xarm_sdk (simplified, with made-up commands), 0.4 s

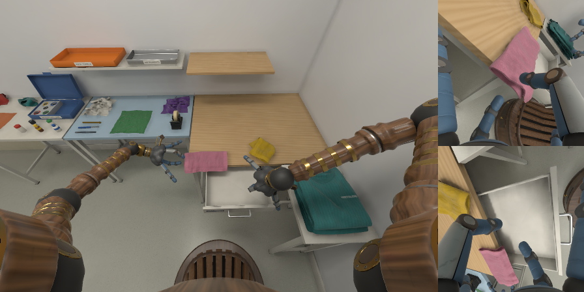R 475 -213 885, 39 1 -92, -47 86 -19, 53, tips 0 -36 179, 146 0 157, 0 36 179, -146 0 157. L 666 244 801, 4 -88 -47, 2 -47 88, 51, tips 0 36 179, 143 0 160, 0 -35 179, -146 0 158. Base. Head 0 52. Camera 112 1 1659, 61 0 -79, 0 -100 0
right.set_servo_cartesian([474.9, -213.3, 885.1, -168.5, 20.0, -147.3])
right.set_gripper_position(231)
right.move_thumb(0.0, -36.3, 179.1)
right.move_index(146.3, 0.0, 157.3)
right.move_middle(0.2, 36.3, 178.9)
right.move_ring(-146.0, 0.0, 157.3)
left.set_servo_cartesian([665.7, 243.6, 800.6, 118.2, 0.0, 2.3])
left.set_gripper_position(224)
left.move_thumb(0.0, 35.8, 178.8)
left.move_index(143.3, 0.1, 160.0)
left.move_middle(-0.2, -35.2, 179.2)
left.move_ring(-145.8, 0.0, 157.7)
base.move(0.0, 0.0, 0.0)
head.move(0.0, 52.1)

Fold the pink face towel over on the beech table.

right.set_servo_cartesian([466.3, -217.8, 879.8, -163.5, 15.7, -131.7])
right.set_gripper_position(238)
right.move_thumb(0.0, -36.9, 179.1)
right.move_index(146.5, 0.0, 156.8)
right.move_middle(0.2, 36.8, 178.9)
right.move_ring(-145.6, 0.0, 157.6)
left.set_servo_cartesian([665.5, 236.4, 799.4, 118.2, -0.3, 2.0])
left.move_thumb(0.0, 35.5, 178.8)
left.move_index(146.3, 0.1, 157.3)
left.move_middle(-0.2, -35.3, 179.2)
left.move_ring(-145.5, 0.0, 158.0)
